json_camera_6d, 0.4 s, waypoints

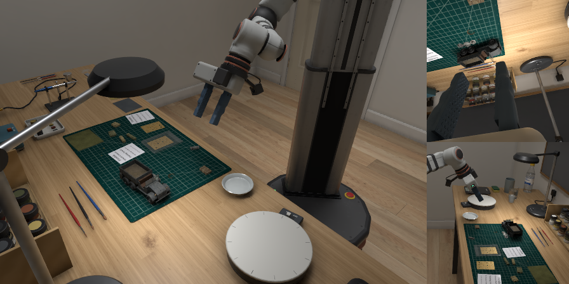R 0 -55 764, -40 91 12, 72 39 -58, 44. Camera 1296, 1 -83 -55
{"arm": {"position": [0.000, -0.055, 0.764], "rotation": [0.569, 0.147, 0.809, 0.717, 0.393, -0.575], "gripper": 0.044}}

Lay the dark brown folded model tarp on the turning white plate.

{"arm": {"position": [-0.001, -0.023, 0.785], "rotation": [0.568, 0.147, 0.810, 0.717, 0.394, -0.575], "gripper": 0.044}}
